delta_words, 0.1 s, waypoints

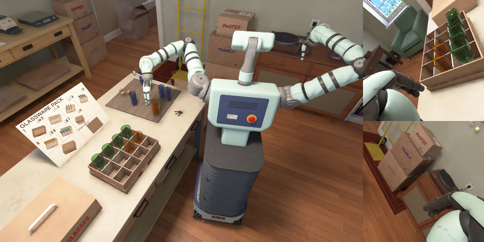R 711 614 1154, 0 100 0, 17 0 99, 81, tips 13 -10 103, 18 89 104, 3 90 105. L -211 777 953, -1 100 -1, -11 1 99, 80, tips 12 7 104, 17 -86 105, 3 -86 106. Base. Camera 1768, -1 71 70, 100 1 0

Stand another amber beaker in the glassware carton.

R left 1 near 1 tipaway 0 L right 24 down 51 away 77 cw 3 open 1t500500500i500499499m500500500 B500500500
